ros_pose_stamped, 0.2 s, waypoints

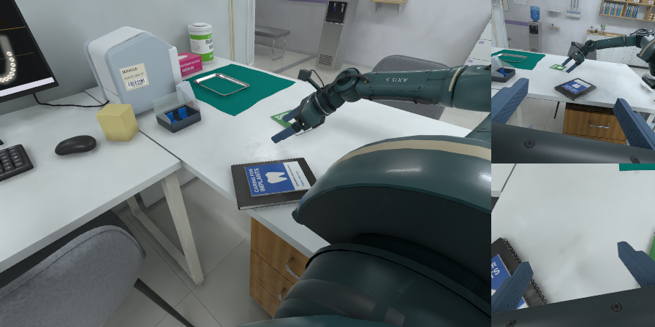R 401 -566 861, 66 26 -70, 36 -93 0, 110. L 341 63 1054, 5 -100 -7, -99 -4 -11, 110. Camera 87 -63 1215, 52 -57 -64, -74 -67 0
right_pose: {position: {x: 0.4010, y: -0.5661, z: 0.8610}, orientation: {x: -0.907, y: -0.169, z: -0.379, w: 0.071}}
right_gripper: {position: 0.1100}
left_pose: {position: {x: 0.3414, y: 0.0628, z: 1.0544}, orientation: {x: 0.500, y: -0.534, z: 0.519, w: 0.442}}
left_gripper: {position: 0.1100}

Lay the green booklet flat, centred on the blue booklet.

right_pose: {position: {x: 0.4173, y: -0.6068, z: 0.8579}, orientation: {x: -0.917, y: -0.097, z: -0.384, w: 0.041}}
left_pose: {position: {x: 0.3414, y: 0.0628, z: 1.0543}, orientation: {x: 0.500, y: -0.534, z: 0.519, w: 0.442}}
